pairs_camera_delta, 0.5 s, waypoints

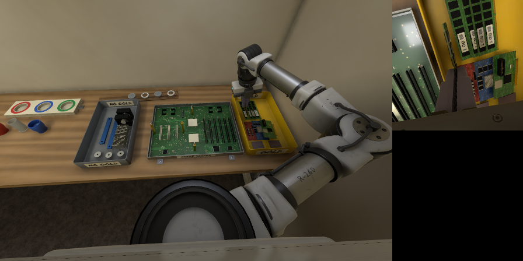R 222 -121 688, 19 56 80, 98 -16 -12, 2. Base. Head -2 54. Camera 1410, 0 -58 -81

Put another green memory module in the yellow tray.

position x=+96 y=-22 z=+58 rotation rx=+0.7 ry=+6.0 rz=-4.1 grip=-2 | base forward=+0 left=+0 turn_left=+0.0
